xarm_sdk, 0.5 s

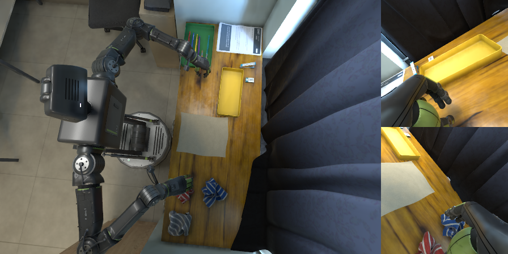R 410 -268 951, -1 0 -100, 94 34 -1, 96, tips 15 -12 123, 21 106 124, 4 106 125, -13 107 122, -28 104 102. L 493 356 844, 2 -15 -99, -100 -2 -1, 18, tips 14 -30 124, 24 -63 125, 6 -63 125, -10 -40 66, -21 -39 60. Base. Camera 467 -190 1922, -2 20 -98, 100 8 0
right.set_servo_cartesian([409.8, -268.5, 951.5, -179.6, -0.1, 110.1])
right.set_gripper_position(850)
right.move_thumb(14.9, -12.0, 123.1)
right.move_index(21.1, 105.7, 124.2)
right.move_middle(3.9, 106.3, 125.3)
right.move_ring(-12.5, 106.7, 121.6)
right.move_little(-28.2, 104.4, 102.2)
left.set_servo_cartesian([493.2, 355.7, 843.8, -179.2, -8.9, -88.9])
left.set_gripper_position(158)
left.move_thumb(14.5, -30.4, 124.4)
left.move_index(23.9, -63.3, 125.4)
left.move_middle(6.4, -63.3, 125.2)
left.move_ring(-9.8, -40.0, 66.0)
left.move_little(-21.1, -38.8, 59.7)
base.move(0.0, 0.0, 0.0)

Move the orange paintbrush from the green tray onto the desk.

right.set_servo_cartesian([409.6, -268.2, 951.6, -179.6, -0.1, 110.1])
left.set_servo_cartesian([487.4, 456.2, 828.9, -179.8, -11.2, -89.2])
left.set_gripper_position(176)
left.move_thumb(14.5, -28.9, 124.4)
left.move_index(23.9, -63.4, 125.4)
left.move_middle(6.4, -63.5, 125.2)
left.move_ring(-9.8, -39.9, 66.0)
left.move_little(-20.8, -38.8, 59.7)
base.move(0.2, 0.0, 0.0)
